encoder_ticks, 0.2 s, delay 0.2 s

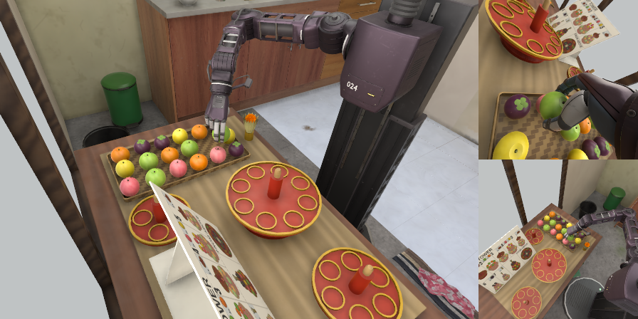R joints 64 75 -75 116 80 -48 0, 447 -233 108, 0 -1 -100, 75 66 -1, 49, tips 13 6 105, 20 68 106, 5 68 105, -8 34 50, -18 33 45. Torso joints 647. Base. Camera 903 325 659, -51 -53 -67, -75 66 6
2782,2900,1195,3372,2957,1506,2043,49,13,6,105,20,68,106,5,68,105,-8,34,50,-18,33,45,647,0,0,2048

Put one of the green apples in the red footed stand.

2823,2765,1218,3501,2830,1376,2273,35,13,13,104,19,63,105,5,64,105,-8,35,49,-18,34,44,647,0,0,2048
